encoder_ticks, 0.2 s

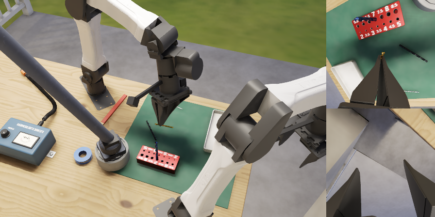R joints 0 24 76 80 89 0, 395 -296 116, 0 2 -100, 1 100 2, 75. L joints 63 5 103 58 79 73, 149 -32 113, -6 -28 -96, -16 95 -27, 3. Camera -107 -538 819, 31 58 -75, 88 -48 -2
2047,2318,2915,2955,3057,2053,75,2762,2109,3223,2711,2949,2877,3

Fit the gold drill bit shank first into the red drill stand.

2047,2318,2915,2955,3057,2053,75,2746,2108,3224,2717,2879,2907,0
